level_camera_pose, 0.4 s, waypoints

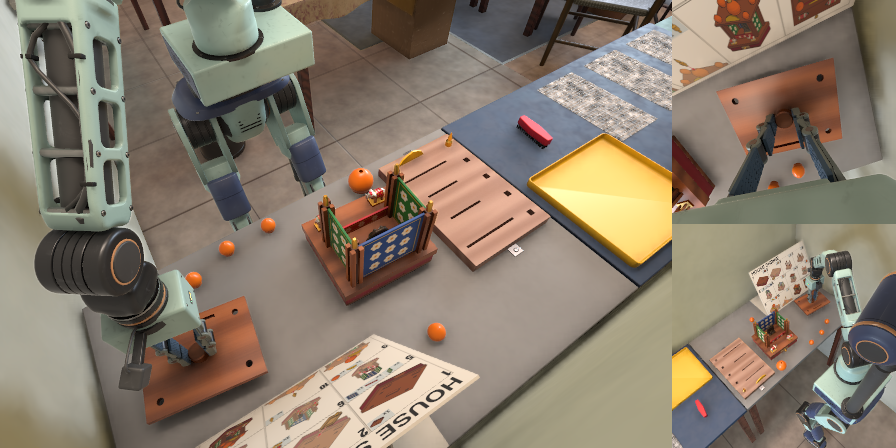R -245 581 177, 0 100 0, -92 0 -39, 29. Base. Camera 629, -3 81 58, 100 4 0
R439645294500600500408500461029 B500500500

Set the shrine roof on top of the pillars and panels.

R441611296500600500408500461000
